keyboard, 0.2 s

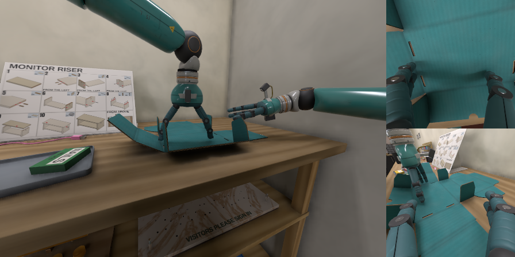R 152 59 475, -96 25 15, 15 0 99, 126, tips 0 -75 146, 12 73 147, -12 74 147. L -21 108 382, -3 100 6, 99 3 11, 126, tips 0 76 145, 12 -74 147, -12 -74 146. Base. Head -3 13. Camera 136, 0 23 97, 100 0 0

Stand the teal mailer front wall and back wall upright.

L> a3 w5 q3
